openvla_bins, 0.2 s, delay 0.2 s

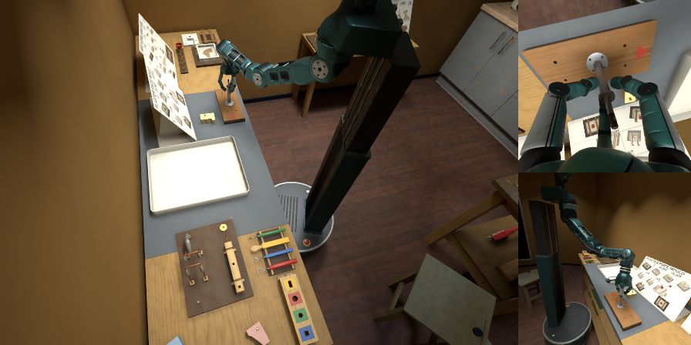R -168 -463 1452, -14 71 69, -39 60 -70, 22, tips 0 -19 152, 17 10 153, -16 9 152. Base. Camera 1863, 6 -57 -82

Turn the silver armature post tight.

128 128 128 132 96 83 16 128 128 128 127 128 128 130 126 128 128 128 128
